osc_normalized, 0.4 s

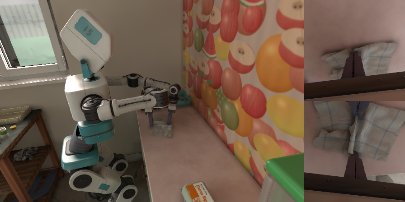R 397 -2 14, 1 -1 -100, -44 -90 1, 0. L 511 -45 23, -17 8 -98, -44 -90 0, 2. Base. Camera 62 -1010 701, 30 85 -43, 93 -36 -8

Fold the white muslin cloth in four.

[-0.014, 0.010, 0.054, 0.013, -0.008, 0.000, 0.64, 0.000, 0.000, 0.000, 0.000, 0.000, 0.000, 1.00, 0.000, 0.000, 0.000]
